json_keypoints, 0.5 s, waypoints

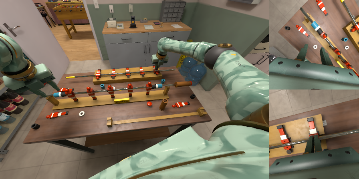R 605 -426 76, 20 -6 -98, -27 -96 0, 5. L 495 221 213, 19 6 -98, 32 -95 1, 42. Base. Head -23 50. Camera 119 -27 524, 59 -25 -77, -39 -92 0
{"right": {"points": [580.6, -419.4, 193.2, 608.3, -414.1, 75.9, 601.5, -437.8, 75.8]}, "left": {"points": [471.8, 214.3, 331.0, 505.2, 191.9, 213.7, 485.0, 250.8, 213.3]}, "base": [0.0, 0.0, 0.000], "head": [-0.401, 0.879]}

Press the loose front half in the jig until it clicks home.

{"right": {"points": [584.6, -421.8, 190.0, 611.6, -414.9, 72.4, 604.1, -441.2, 72.3]}, "left": {"points": [477.1, 211.4, 329.8, 510.1, 189.0, 212.3, 489.7, 248.4, 212.1]}, "base": [0.2, 0.0, 0.000]}
